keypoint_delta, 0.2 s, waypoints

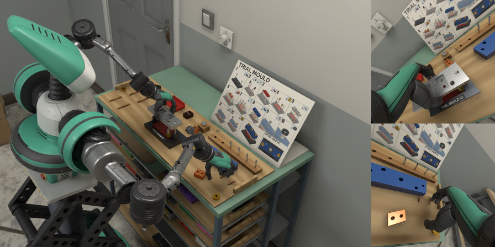R 126 1053 1062, 0 100 0, 96 0 29, 53, tips 15 13 124, 24 81 125, 6 81 125, -10 40 66, -22 39 60. L -84 1005 1376, 0 100 0, -80 0 -61, 52, tips 15 -11 125, 24 -78 126, 6 -79 125, -10 -43 56, -22 -42 51. Base. Camera 1121, 0 61 79, 100 0 0

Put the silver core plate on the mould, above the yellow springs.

R500500500495500498504500501t500500500i500500500m500500500r500500500l500500500 L499503500512500509488500491t502473495i499514498m500514497r500500500l500500500 B500500500
